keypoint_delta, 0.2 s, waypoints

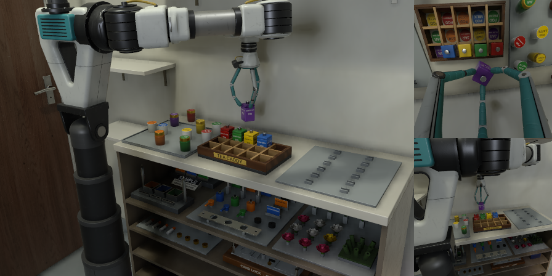R 138 436 1493, -2 100 4, -31 -4 95, 42, tips 0 -26 199, 25 13 199, -25 14 199. Base. Camera 604, -2 36 93, 100 4 0

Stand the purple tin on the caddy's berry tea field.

R520493472503500514496502479t500505499i489495497m512496497 B500500500
